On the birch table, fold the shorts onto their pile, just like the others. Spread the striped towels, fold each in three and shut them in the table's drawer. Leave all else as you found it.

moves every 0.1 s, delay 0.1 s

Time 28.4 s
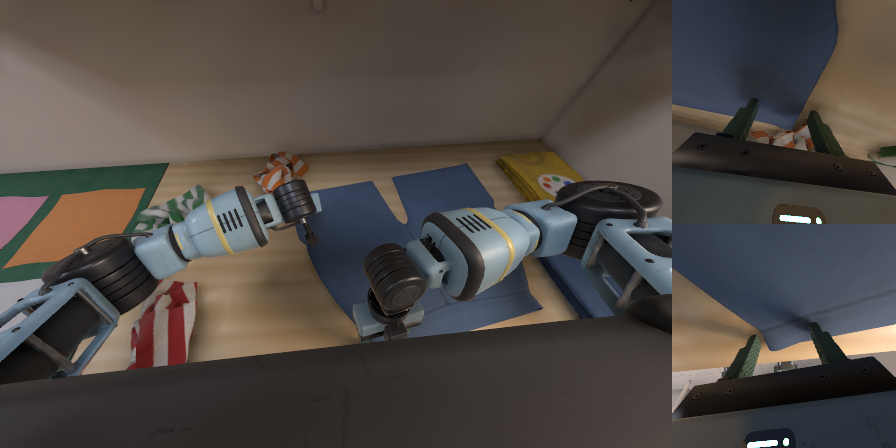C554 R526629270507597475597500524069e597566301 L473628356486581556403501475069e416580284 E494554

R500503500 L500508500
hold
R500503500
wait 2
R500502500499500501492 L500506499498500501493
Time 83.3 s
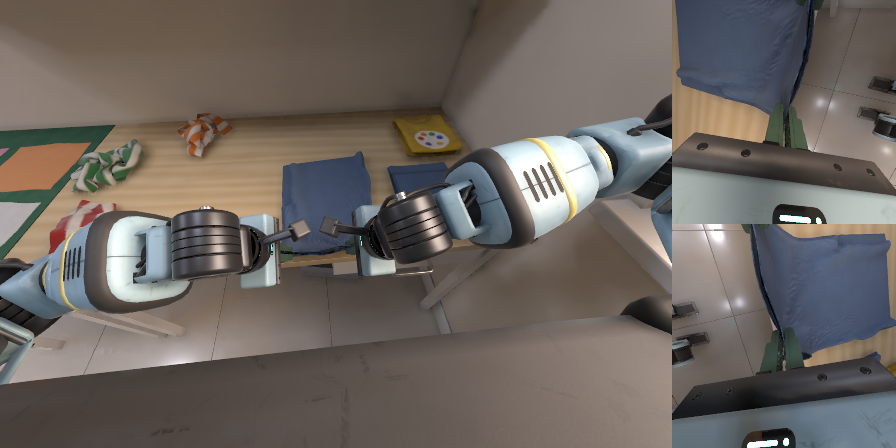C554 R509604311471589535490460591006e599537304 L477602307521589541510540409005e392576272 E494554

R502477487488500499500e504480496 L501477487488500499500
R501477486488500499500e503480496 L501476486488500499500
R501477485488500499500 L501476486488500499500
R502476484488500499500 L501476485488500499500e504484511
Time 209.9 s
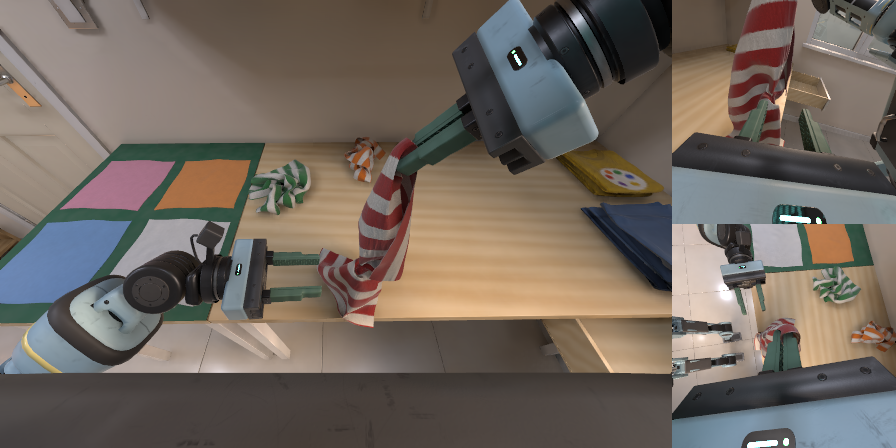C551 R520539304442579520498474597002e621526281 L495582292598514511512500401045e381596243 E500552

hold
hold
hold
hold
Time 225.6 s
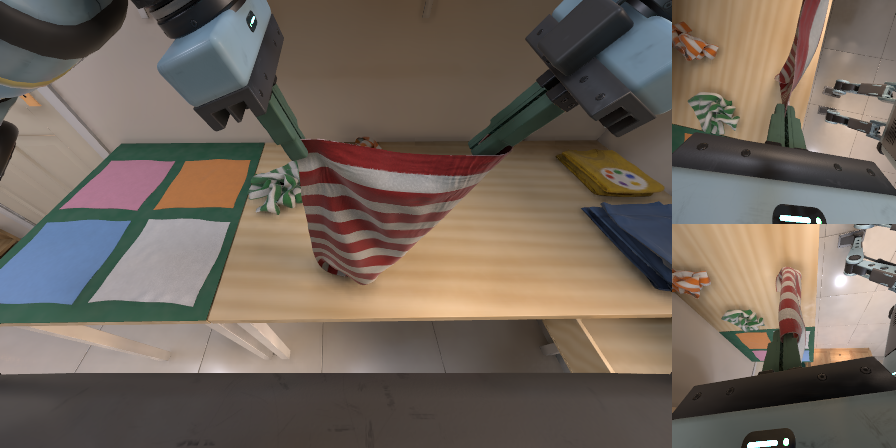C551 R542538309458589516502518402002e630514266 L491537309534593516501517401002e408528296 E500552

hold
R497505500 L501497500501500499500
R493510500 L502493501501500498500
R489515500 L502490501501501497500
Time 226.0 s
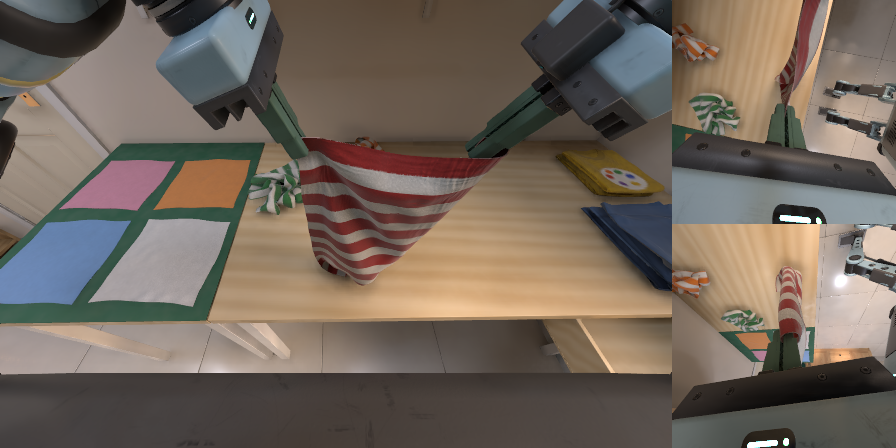C551 R541540309458589516502518402002e629514267 L491536309536592517501518402002e408527296 E500552

R487518500 L502488501502501496500
R486519500 L501488502503501496500
R487519500 L502487502503501496500
R487520500e494500507 L502487501502501495500
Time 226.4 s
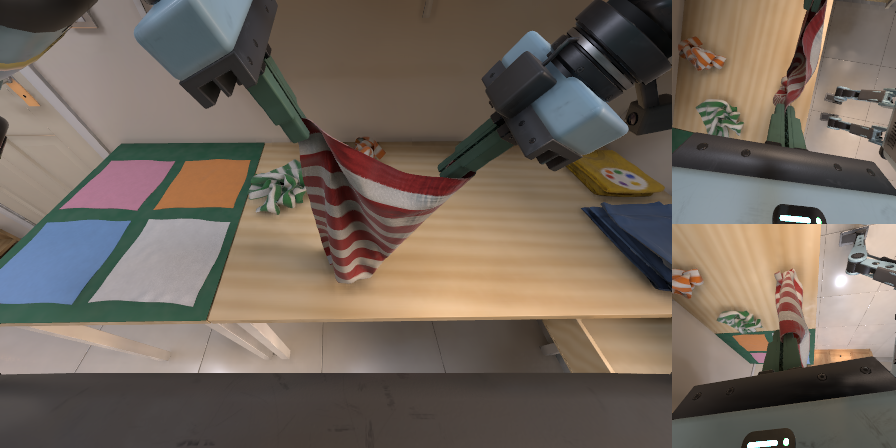C551 R536547309458589515502518402002e628515269 L492531309540589520501521402002e407526296 E500552

R486520500 L502487501502501495500
R486519500 L502487501502501496500
R487519500 L502488501502501496500
R490516499 L502490501502501496500
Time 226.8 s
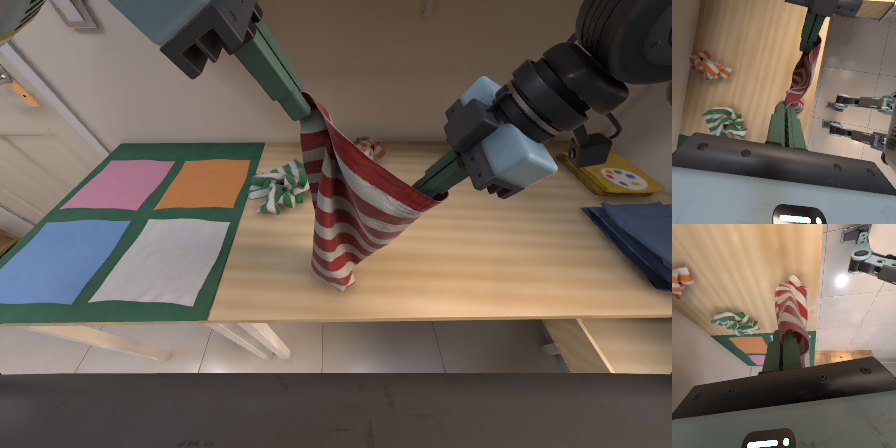C551 R529557309458589516502518402002e624517274 L493524310547585522501524403002e407525295 E500552

R492512499 L502492501502500497500
R495506500500501500500
hold
L500500500
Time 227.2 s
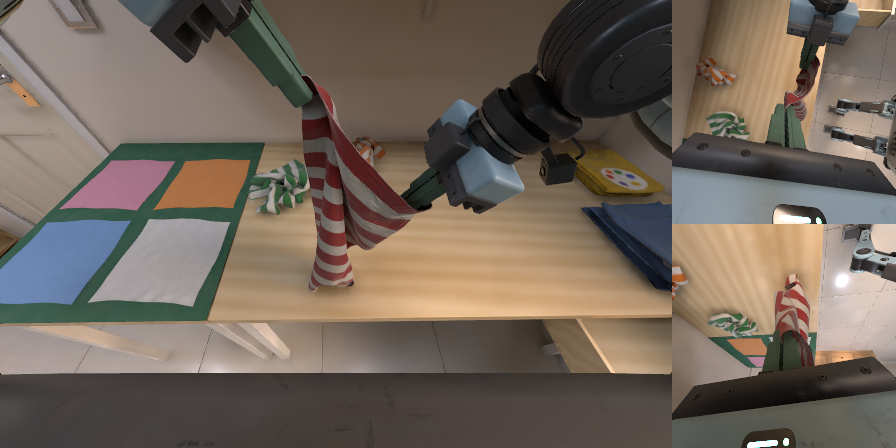C551 R527561309458589516502518402002e623517276 L494522310550584523501526403002e407525295 E500552

hold
hold
hold
R500500500500500500510
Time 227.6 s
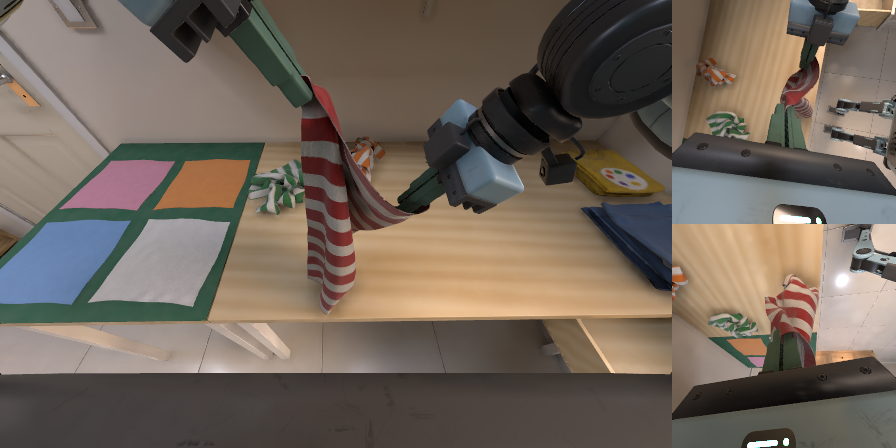C551 R527561309458589516502518402002e623517276 L494522310550584523501526403002e407525295 E500552

R500500500500500500508
hold
hold
hold
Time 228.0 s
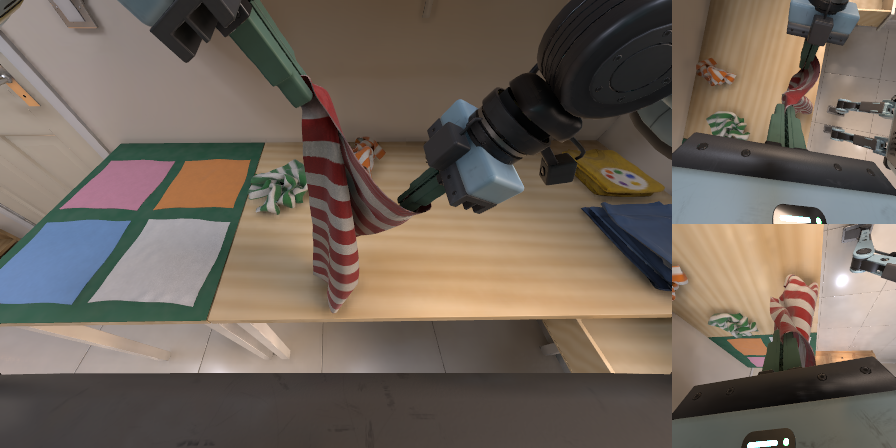C551 R527561309458589516502518402002e623517276 L494522310550584523501526403002e407525295 E500552

hold
R501500500500500500518
R501499500
R501499499500500500535
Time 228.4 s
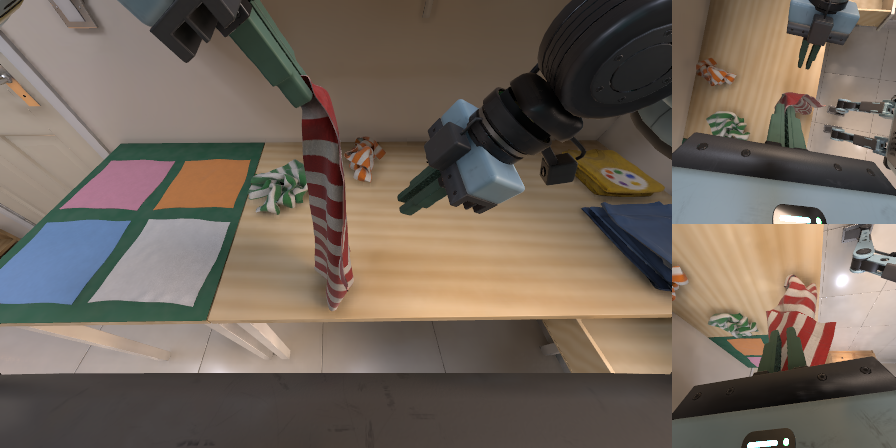C551 R527561309458589516502518402010e623517276 L494522310550584523501526403002e407525295 E500552

R502499499
R504498499500499500500
R509492498502495499500
R515486498504492499500
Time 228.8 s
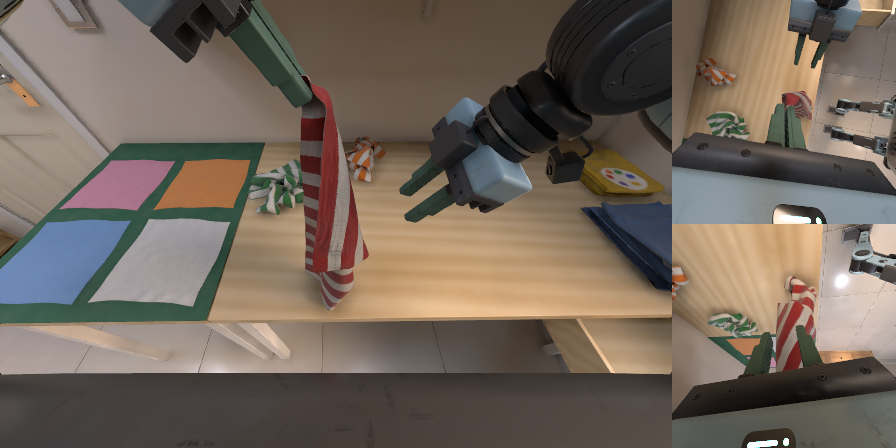C551 R528560308458589515503518402041e624517275 L494522310550584523501526403002e407525295 E500552

R522480497505490498500
R526477496505489498500
R524480497505489498500
R519486498505489498500
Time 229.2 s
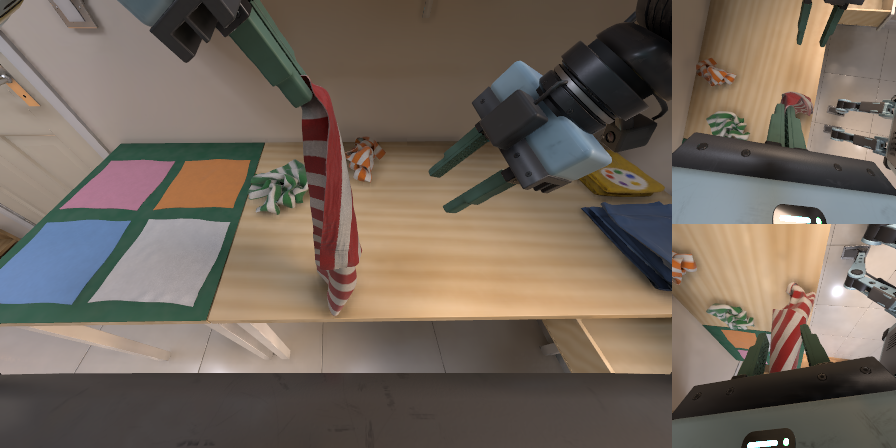C551 R538551307458589516519526405045e629518269 L494522310550584523501526403002e407525295 E500552

R513494499506487498500e507501490
R509500500507485497500
R507503500507484497500
R507504500507484497500
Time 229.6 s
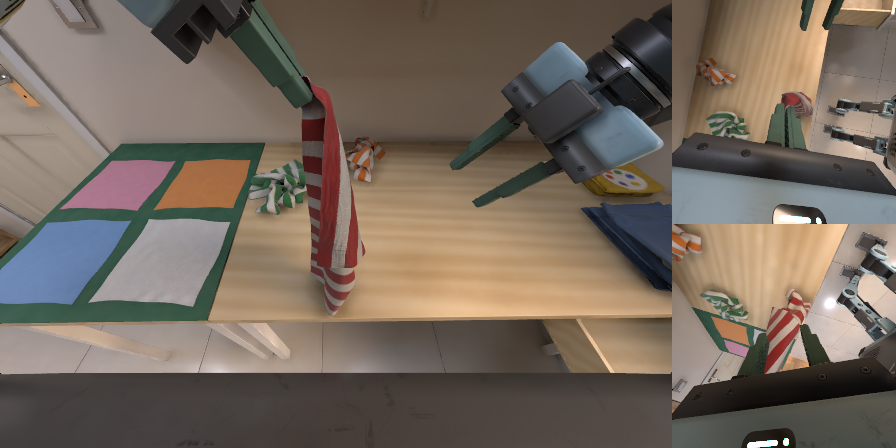C551 R544549307458589516539534414045e633519264 L494522310550584523501526403002e407525295 E500552

R507505501508484497500
R506506501508484497500
R506507501508484497500
R506508502507484497500
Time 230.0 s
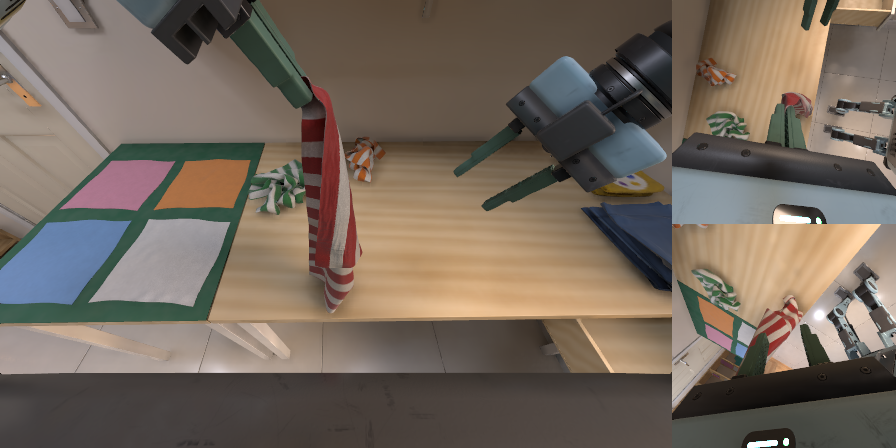C551 R547551307458589516560541432045e635522263 L494522310550584523501526403002e407525295 E500552

R505508503507484498500
R504508503508484498500
R504508502508484497500
R504509502508484497500e502503497
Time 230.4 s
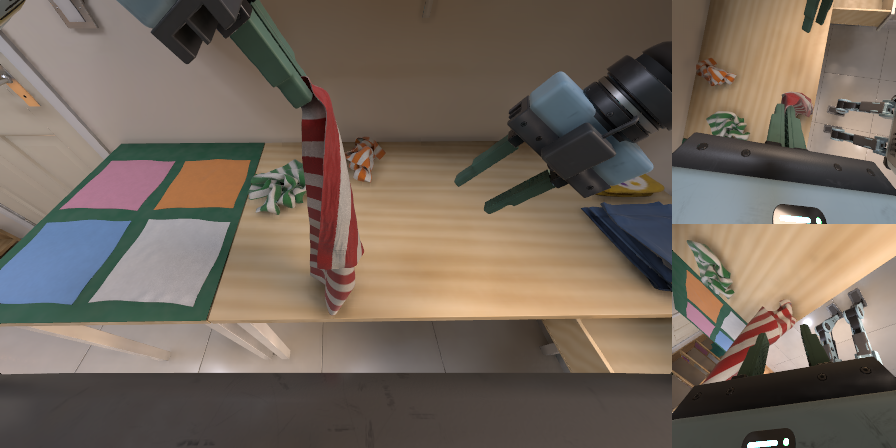C551 R549555308457589516576545454045e636526262 L494522310550584523501526403002e407525295 E500552

R504509502508484497500
R503509502507484497500
R502509502507484497500
R502508501508484497500
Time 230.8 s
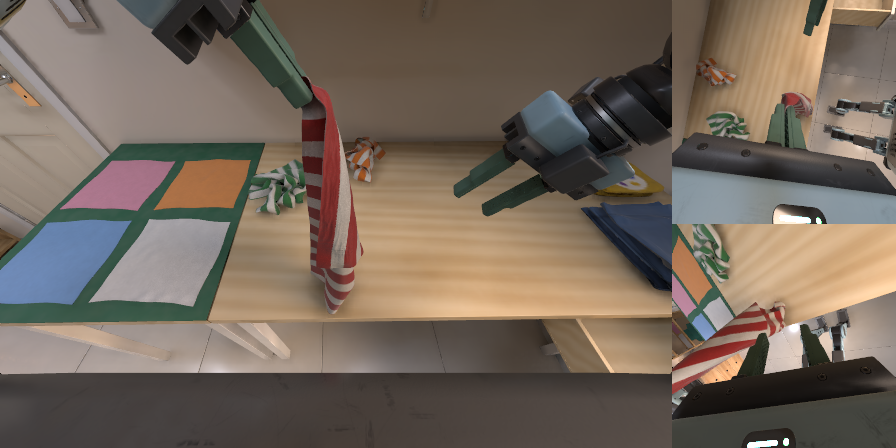C551 R551559309457589515588545483045e637528261 L494523310550584523501526403002e407525295 E500552

R501508500508484497500
R501507501508484498500
R500506502510486501500
R499506501511488503500
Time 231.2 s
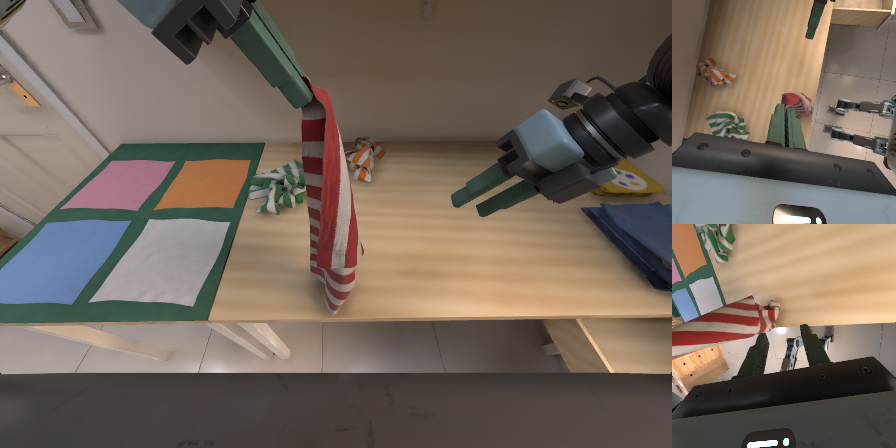C551 R551562310455588517589544510045e639531259 L494523310550584523501526403002e407525295 E500552

R498505501512489505500
R498504502513490507500
R498504502514490507500
R497504501514490507500
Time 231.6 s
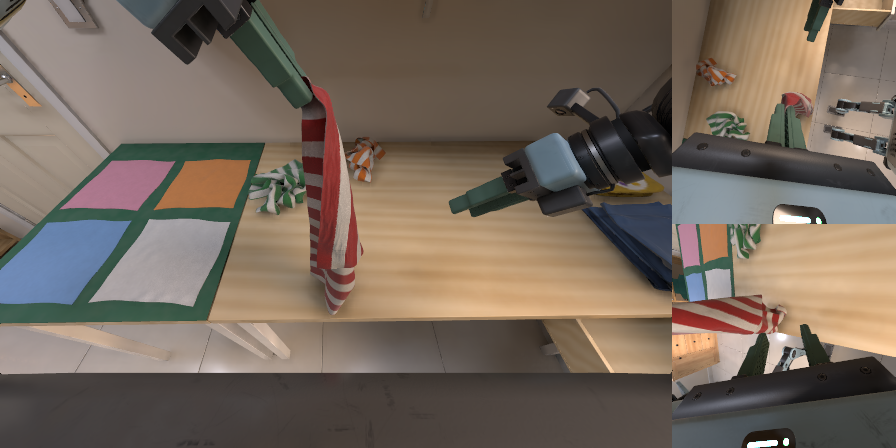C551 R550565310444579526582547534045e642536252 L494523310550584523501526403002e407525295 E500552

R497504501513490507500
R497504501513490507500
R497504501513490507500
R497504500514490507500
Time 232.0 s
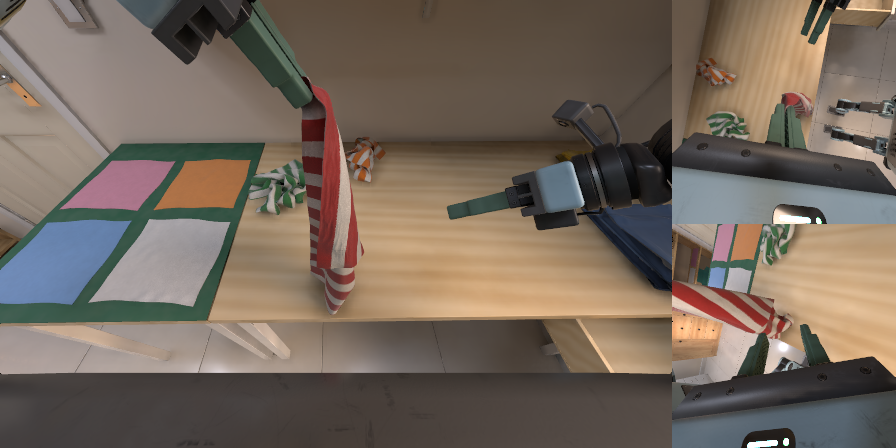C551 R549566311434568531572546553045e644539247 L494523310550584523501526403002e407525295 E500552

R497504500514490507500
R497503500513490507500
R497503500513490507500
R496503500514489507500
